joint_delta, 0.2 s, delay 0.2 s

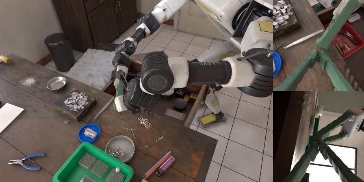R joints 107 -15 -62 43 -19 17 -63, 767 346 183, 24 97 -1, -31 9 95, 1. L joints 146 52 -96 69 -69 34 34, 768 384 182, 23 -56 -79, -97 -19 -15, 1. Torso joints 142. Camera 798 868 762, -14 -68 -72, -97 25 -5

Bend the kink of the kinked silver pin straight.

R499501508501494498513499 L464553560584528438657499
